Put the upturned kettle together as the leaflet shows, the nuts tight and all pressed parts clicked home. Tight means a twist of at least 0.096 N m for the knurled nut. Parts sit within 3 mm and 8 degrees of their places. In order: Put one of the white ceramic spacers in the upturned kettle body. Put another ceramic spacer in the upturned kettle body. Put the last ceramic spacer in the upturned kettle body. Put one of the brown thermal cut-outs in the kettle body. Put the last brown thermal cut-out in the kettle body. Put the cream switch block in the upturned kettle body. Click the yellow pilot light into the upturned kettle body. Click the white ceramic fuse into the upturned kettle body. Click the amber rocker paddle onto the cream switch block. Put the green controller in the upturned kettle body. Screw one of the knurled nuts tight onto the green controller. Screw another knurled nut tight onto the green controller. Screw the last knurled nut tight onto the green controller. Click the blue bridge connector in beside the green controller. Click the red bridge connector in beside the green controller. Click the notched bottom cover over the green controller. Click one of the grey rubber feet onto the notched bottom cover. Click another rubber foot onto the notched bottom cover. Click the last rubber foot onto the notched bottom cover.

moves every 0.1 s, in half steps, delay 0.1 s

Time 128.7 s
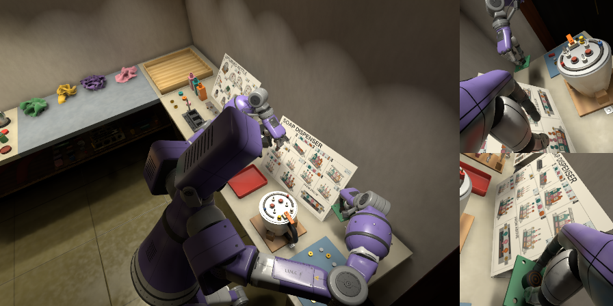C548 R582746389500600501485499599012t515529624i515566625m507545563r490543556e550695303 L524724456500600500438500578010t515471624i516435625m507457574r490459565e452719480

R458470526500442500500
R456472526498444500500
R456476526498444500500e510488554
R454476528500442500500e508486556
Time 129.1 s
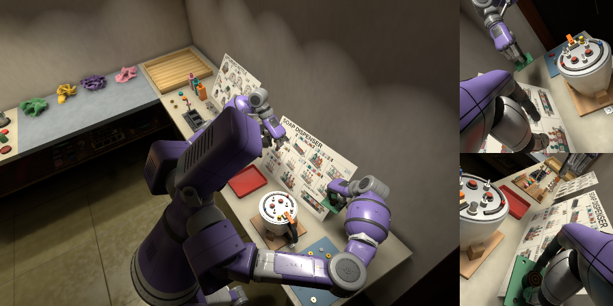C548 R573740394500600501446500584012t515529624i515566625m507545563r490543556e552694312 L524724456500600500438500578010t515471624i516435625m507457574r490459565e452719480

R452480530500442502500e505490562
R452486530498442502500e501494562
R454488528498444500500
R452488528500444500500
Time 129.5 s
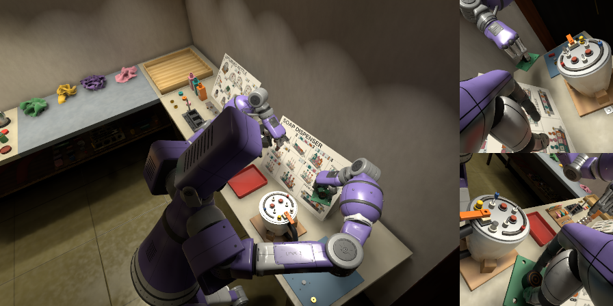C548 R563735400500600500416499555012t515529624i515566625m507545563r490543556e554692325 L524724456500600500438500578010t515471624i516435625m507457574r490459565e452718480

R450486530500444500500
R452488530500442500500
R456490528500442500500e489488570
R462492522498444500500
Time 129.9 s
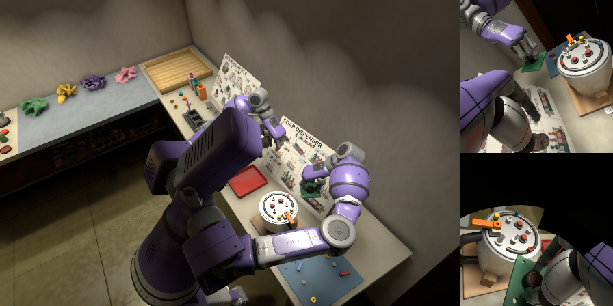C548 R553733406500600500401500516012t515529624i515566625m507545563r490543556e553692338 L524724456500600500438500578010t515471624i516435625m507457574r490459565e452719480

R468492518498444500500
R478494514500448500500e484486552
R488498508500466500500e488484530
hold
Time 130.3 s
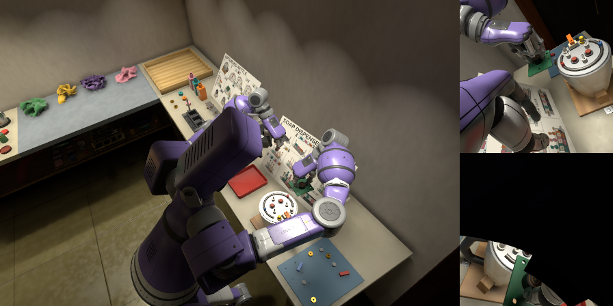C548 R546731409499600500403499476012t515529624i515566625m507545563r490543556e550689350 L524724456500600500438500578010t515471624i516435625m507457574r490459565e452719480

hold
hold
B495500500
B483500500
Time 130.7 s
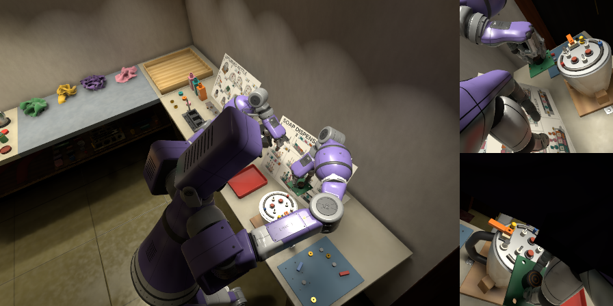C548 R546731410499600500405499470012t515529624i515566625m507545563r490543556e549688352 L524724456500600500438500578010t515471624i516435625m507457574r490459565e452719480

B467500500
R492494496 B454500500
B448500500
B451500500
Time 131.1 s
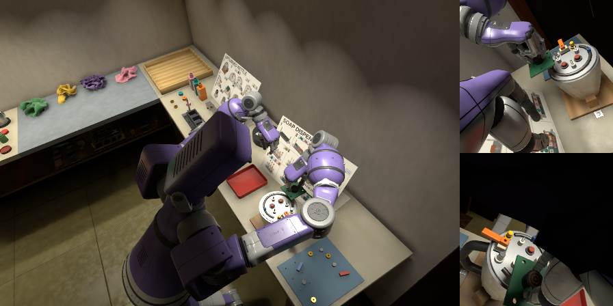C548 R536732404499600499405499470012t515529624i515566625m507545563r490543556e539688347 L514725451500600499438500578010t515471624i516435625m507457574r490459565e442718475

B463500500
R506504502500500500500 B481500500
hold
hold
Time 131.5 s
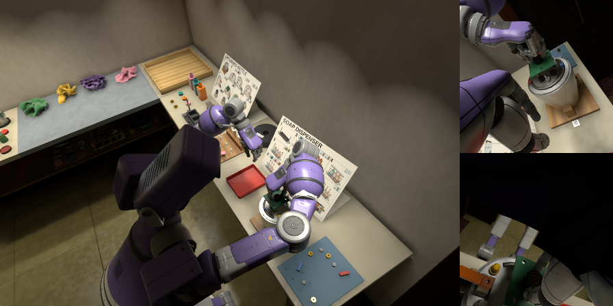C548 R520731396500600500405500470012t515529624i515566625m507545563r490543556e525688339 L499724442501600500438500578010t515471624i516435625m507457574r490459565e428718467

hold
hold
hold
hold
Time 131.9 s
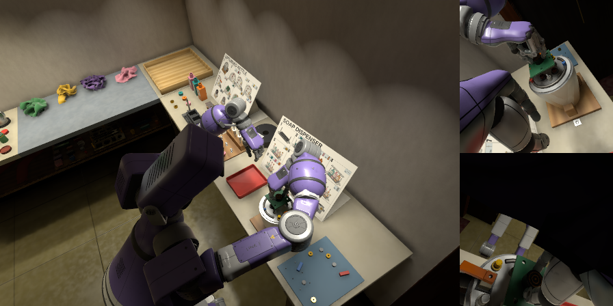C548 R522731397500600500405500470012t515529624i515566625m507545563r490543556e525688339 L500724443500600500438500578010t515471624i516435625m507457574r490459565e429718468

R502500502
hold
hold
hold
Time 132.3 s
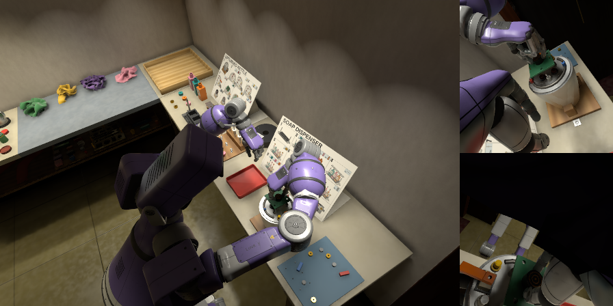C548 R522731397500600500405500470012t515529624i515566625m507545563r490543556e525688339 L500724443500600500438500578010t515471624i516435625m507457574r490459565e429718467

R500514500
R500526500
R500522500
R500508500
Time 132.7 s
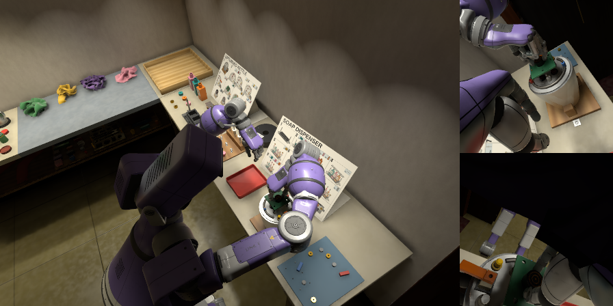C548 R522734397500600500404500470012t515529624i515566625m507545563r490543556e525689339 L500724443500600500438500578010t515471624i516435625m507457574r490459565e429718467

hold
hold
R500504498502498498500t502517495i502485496
R500508498504498496500t502521493i503480494
R500510498t502521493
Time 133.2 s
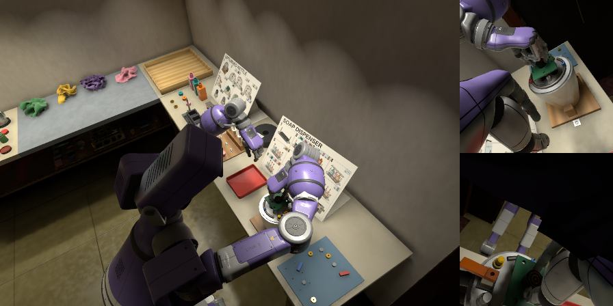C548 R522735397500600500405500470012t515529624i515566625m507545563r490543556e525690339 L500724443500600500438500578010t515471624i516435625m507457574r490459565e429718467

R500508498t502521493i503479493
R500510500
R500512500
R500514500
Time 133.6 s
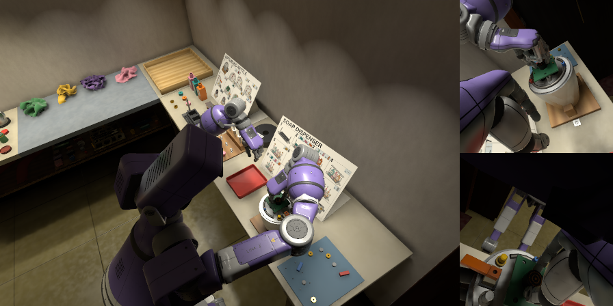C548 R522737397502600502405502470011t515530624i515566625m507545563r490543556e526691338 L500724443500600500438500578010t515471624i516435625m507457574r490459565e429718467

R500514500
R500510500
R500506500
hold
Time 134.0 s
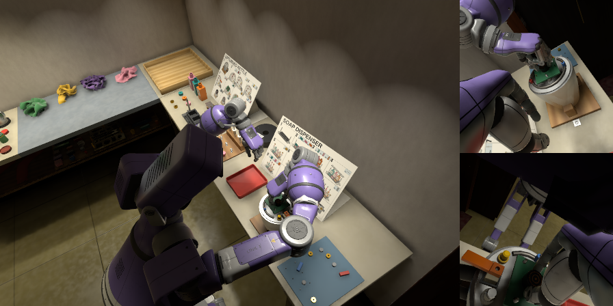C548 R522740397501600501405502469011t515530624i515566625m507545563r490543556e526693338 L500724443500600500438500578010t515471624i516435625m507457574r490459565e429718467

hold
hold
Rt501511497i502489497
Rt500499500i500499500
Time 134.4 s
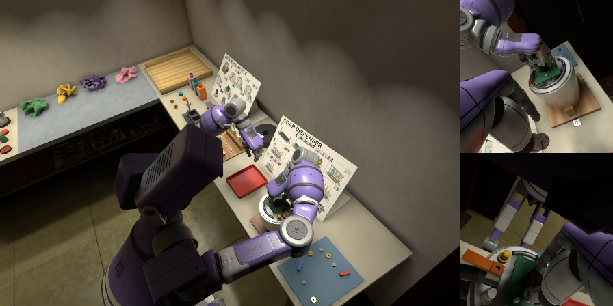C548 R522740397501600501405502469011t515530624i515566625m507545563r490543556e526693338 L500724443500600500438500578010t515471624i516435625m507457574r490459565e429718467

Ri500501500
Rt500499500i500502500
Rt500499500i500502500
Rt500498500i500502500
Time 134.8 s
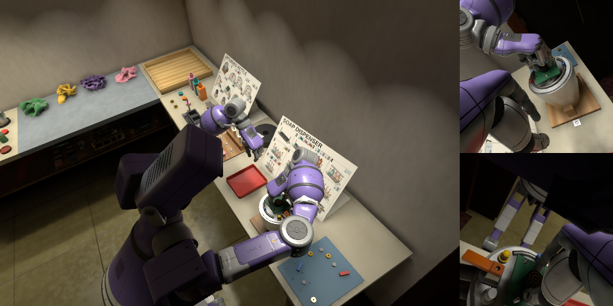C548 R522740397501600501405502470015t515527624i515569625m507545563r490543556e526693338 L500724443500600500438500578010t515471624i516435625m507457574r490459565e429718467

Rt500493500i500505500m500499504r500499503
Rt500494500i500504500m500498507r500498506
Ri500502500m500498508r500498506
Rm500500506r500499506
R502492498500504500500m500501504
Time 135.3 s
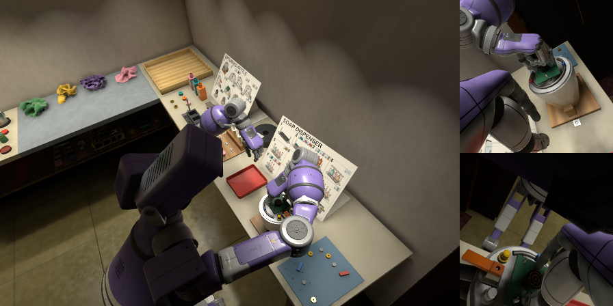C548 R522740397501600501405502469022t514521624i515573625m507543570r490541562e526693338 L500724443500600500438500578010t515471624i516435625m507457574r490459565e429718467

R506476494500508500500m500500502r500500503
R516468478500522500500m499500502
R530476458500538502500e517486434
R545484440500552502500e519490412
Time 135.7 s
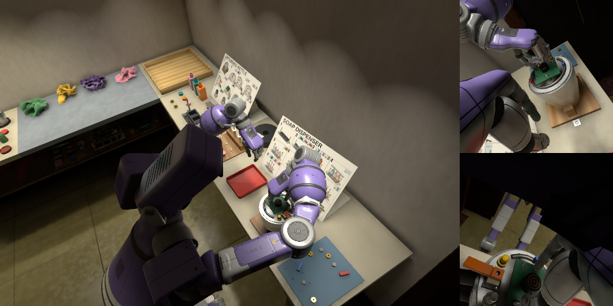C548 R524736395502600501403502477022t514521624i515573625m506543574r490540566e527691335 L500724443500600500438500578010t515471624i516435625m507457574r490459565e429718467

R551486434500556502500e513494402
R551486434500556502500e507496404
R551486434500554502500
R551492434500556500500
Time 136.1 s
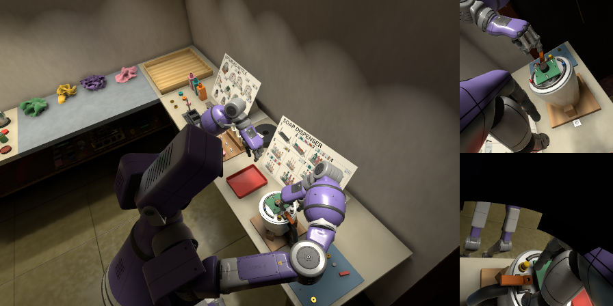C548 R533733382501600501401501515022t514521624i515573625m506543574r490540566e530690316 L500724443500600500438500578010t515471624i516435625m507457574r490459565e428718467

R551502432500556500500
R545522440500554500500
R538544452500554502500e483516424
R530564462500556502500e483520432
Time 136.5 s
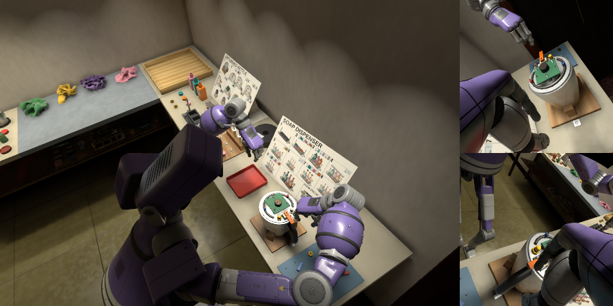C548 R544734369501600500415501553022t514521624i515573625m506543574r490540566e528691297 L500724443500600500438500578010t515471624i516435625m507457574r490459565e428718467

R522574470500556500500e481524438
R516580476500554500500e478526444
R512582482502554500500
R510584488502556500500
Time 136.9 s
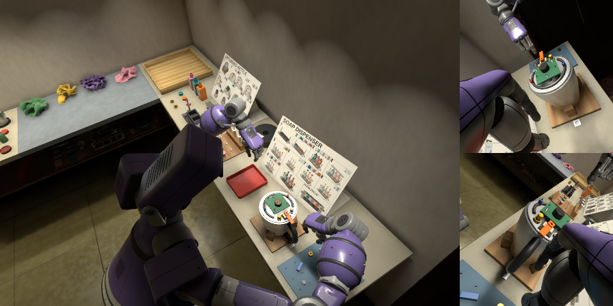C548 R549748362500600500443500582022t514521624i515573625m506543574r490540566e525696284 L500724443500600500438500578010t515471624i516435625m507457574r490459565e429718467

R506582494500556500500
R502584496500554500500
R500582500500554498500
R500574500500556498500e490508484
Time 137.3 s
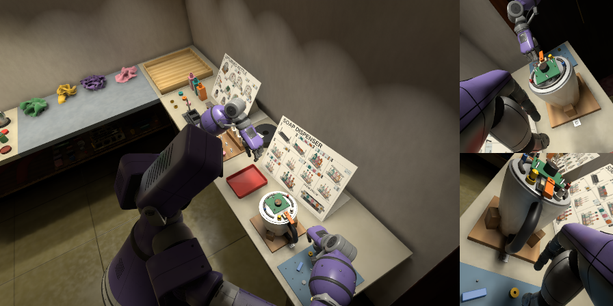C548 R551766360500600500480500598022t514521624i515573625m506543574r490540566e521701277 L500724443500600500438500578010t515471624i516435625m507457574r490459565e429719467

R500556500500556498500
R500534500500544500500
hold
hold
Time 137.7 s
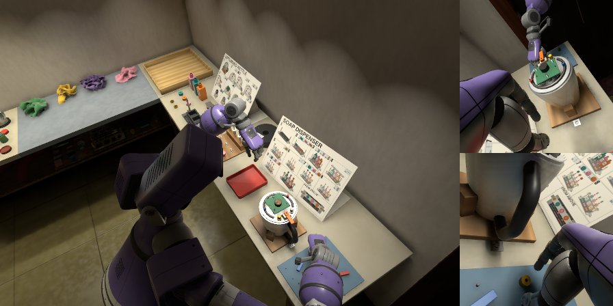C548 R551778360500600499517501599022t514521624i515573625m506543574r490540566e519702274 L500724443500600500438500578010t515471624i516435625m507457574r490459565e429718467

R500500502
hold
R500506506t500505500i500495500
R502516512
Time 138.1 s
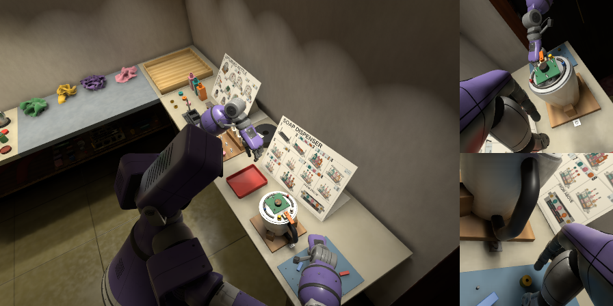C548 R550778360500600499519501598022t514521624i515573625m506543574r490540566e519702274 L500724443500600500438500578010t515471624i516435625m507457574r490459565e429718467

R504524514i500495500
R506526512502502498500
R504522508t501508498i501491498m500500499r500500499
R502520502500500500500t501500500i500498500m500501500r499500500
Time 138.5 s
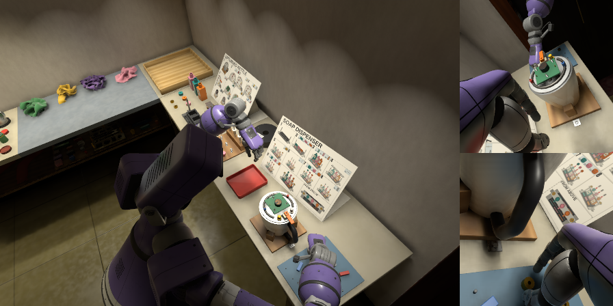C548 R551783363500600500519500598015t515525624i515568625m506543574r490540566e520705277 L500724443500600500438500578010t515471624i516435625m507457574r490459565e429718467

R500514500t501507498i501492498m500500499r500500499
R500508500t500498501i499503501m500500501r500500501
hold
hold
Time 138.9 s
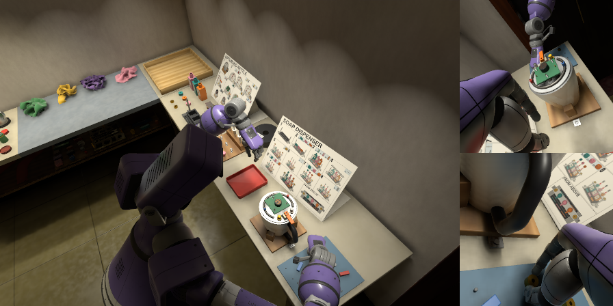C548 R551786363500600500519500598007t516530623i516562624m506543574r490540565e520706278 L500724443500600500438500578010t515471624i516435625m507457574r490459565e429718467

hold
Rt500505500i500495500
hold
Rt500505500i501494500
Rt500504500i501494500
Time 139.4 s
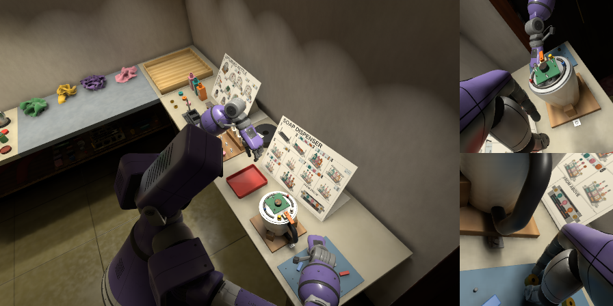C548 R551786363500600500519500598006t515531624i515562626m506543574r490540566e521706278 L500724443500600500438500578010t515471624i516435625m507457574r490459565e429718467

Rt500502499i501496499r500500499
Rt500506498i501493497m500500498r500500498
Rt501510497i501490496m500500497r500500497
Ri501491497m500500497r500500497
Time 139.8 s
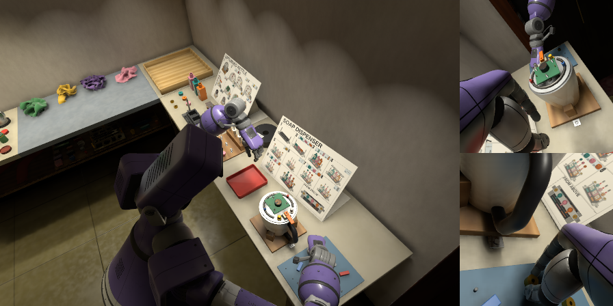C548 R551786363500600500519500598005t515532624i516560625m506543574r490540565e520706278 L500724443500600500438500578010t515471624i516435625m507457574r490459565e429718467

R500486500m500500497r500500497
R500460502m500500497r500500497
R500430502m500500497r500500497e498468486
R500406500m500500497r500500497e496460482
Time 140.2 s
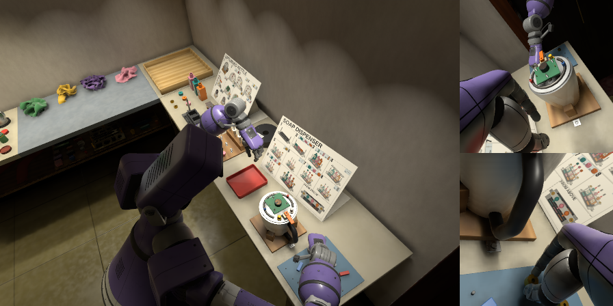C548 R551780363500600500519500598004t516532624i516560625m506544570r490540561e520705277 L500724443500600500438500578010t515471624i516435625m507457574r490459565e429718467

R498392500e494456480
R496386504m500500497r500501497
R488390516500502500500
R478398530500504500500m500500497
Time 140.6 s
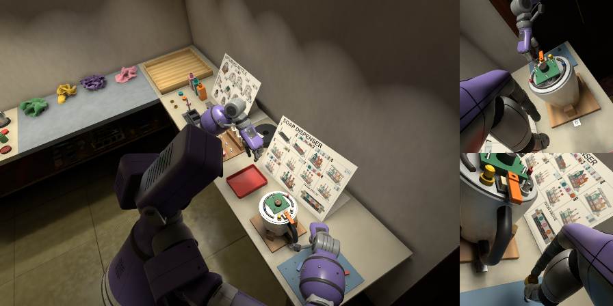C548 R551758364500600500520500598004t516532624i516560625m506544567r490541558e519696273 L500724443500600500438500578010t515471624i516435625m507457574r490459565e429719467

R466404546500506500500m500500497r500501499
R458414556500508502500e516462530
R447428566500508502500
R443448573500508500500m500501499r500501499
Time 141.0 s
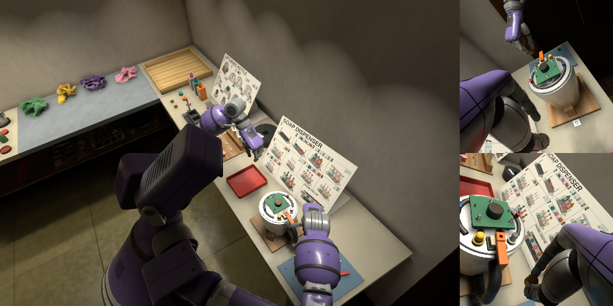C548 R543739373500600500525500597004t516532624i516560625m506544563r490542556e521689276 L500724443500600500438500578010t515471624i516435625m507457574r490459565e429718467

R435468581500508500500
R431484587500508500500e527478580
R431500587500508500500e525484586
R431504587500508500500e521488592
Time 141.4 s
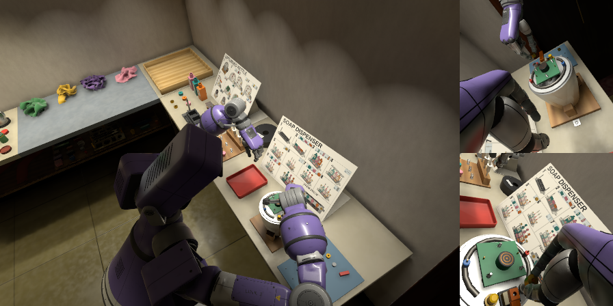C548 R530733390500600500530500595005t516532624i516560625m506545563r490543556e526684290 L500724443500600500438500578010t515471624i516435625m507457574r490459565e429718467

R441510573500508500500e513492586
R460518550502508500500
R478522526502506500500
R492514510
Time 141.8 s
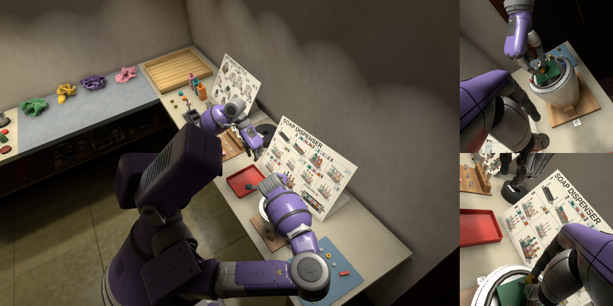C548 R519736404500600500536500593005t516532624i516560625m506545563r490543556e529682307 L500724443500600500438500578010t515471624i516435625m507457574r490459565e428718467

hold
hold
hold
R500504498t501515495i502486495r500500501
R500508498t502519493i503482493
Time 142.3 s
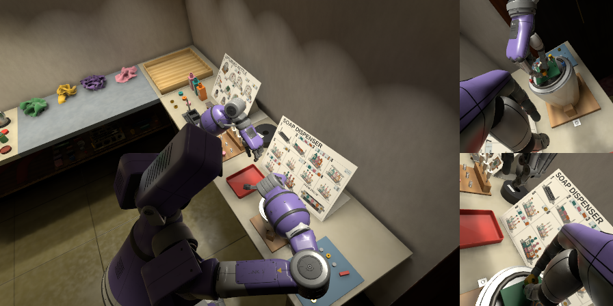C548 R518737404500600500536500593005t516532624i516560625m506545563r490543556e529683308 L500724443500600500438500578010t515471624i516435625m507457574r490459565e428718467

R500510498t502519493
R500508500i503481493
R500510500r500500499
R500510500
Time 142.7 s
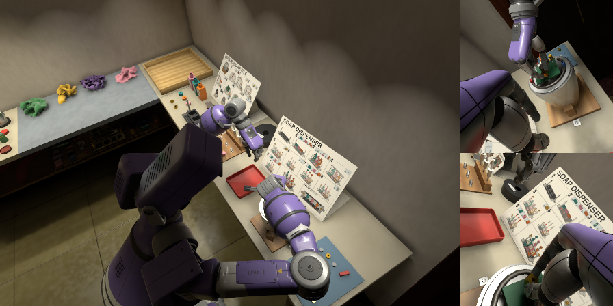C548 R518739404500600500536500593003t516534624i516560625m506545563r490543556e529684308 L500724443500600500438500578010t515471624i516435625m507457574r490459565e428718467

R500508500
R500504500
R500502500
hold
hold
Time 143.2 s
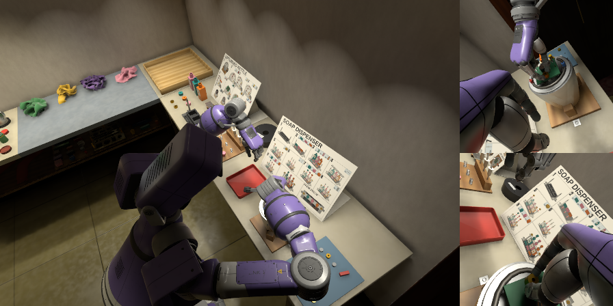C548 R518740404501600500536499593003t516534624i516559625m506545563r490543555e530685308 L500724443500600500438500578010t515471624i516435625m507457574r490459565e428718467

R500502500498540502500t501522491i504477490
R500502500498578502500t502523491e502494550
R498502502500596500500t502523491i504476489
R498500502500590498500e495490578
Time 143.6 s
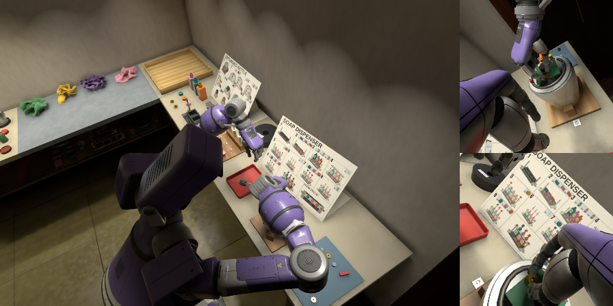C548 R519740404499600500566501576002t513534623i522558625m506545563r490543555e530685313 L500724443500600500438500578010t515471624i516435625m507457574r490459565e428718467

R500500500500562498500t508523491
hold
hold
R500500500
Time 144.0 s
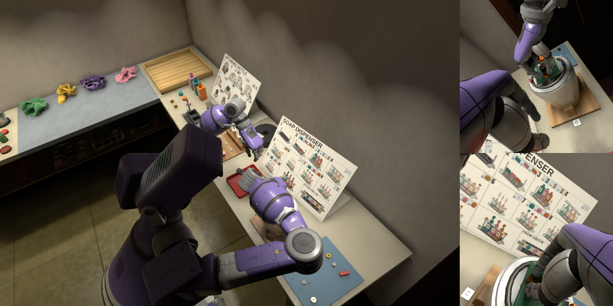C548 R518740404500600500588500548003t516533624i516559625m506545563r490543555e529684323 L500724443500600500438500578010t515471624i516435625m507457574r490459565e429718467

Rt501518493i503483493
Rt500506498i501494498
Rt499500500i500501500
Rt500499500i500501500
Rt500498500i500501500
Rt500498500i500501500
R498500502
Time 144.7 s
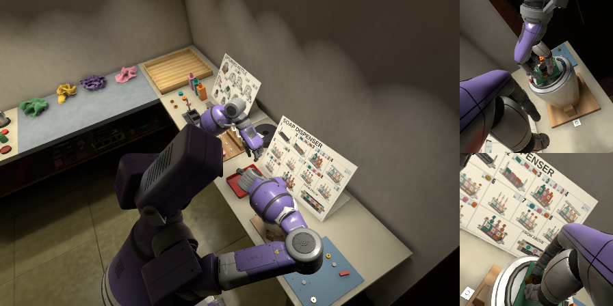C548 R518740404500600500588500548007t516531624i516562625m506545563r490543555e529684323 L500724443500600500438500578010t515471624i516435625m507457574r490459565e429718467

R486498506
R478496506
R490496488
R512498470i500497499
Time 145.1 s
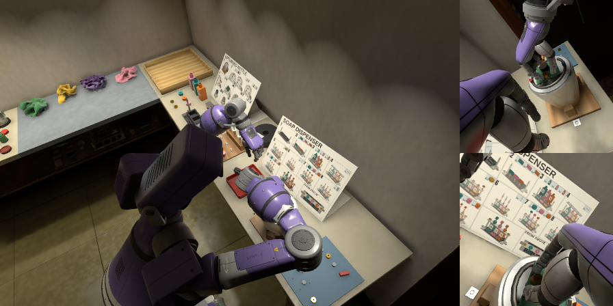C548 R516740405500600500588500548010t516530624i515566626m506545563r490543555e529684325 L500724443500600500438500578010t515471624i516435625m507457574r490459565e429718467

R530500478i500495498
R534502502i500493498
R516500530i500498499m500500502r500499502
R490500540t499500500i500501500m500499505r500499505e494494542
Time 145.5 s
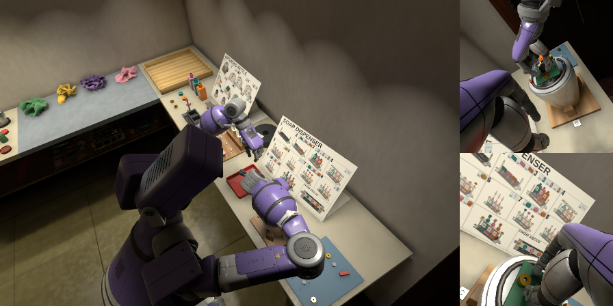C548 R521740403500600500588500548010t516529624i515562625m506545563r490543555e529684321 L500724443500600500438500578010t515471624i516435625m507457574r490459565e429718467

R470500522m500500504r500499505
R466498496t505507500i500501501m500501503r500499504
R486500470500502500500m500499503
R512500462t501501500m500499505r500499503
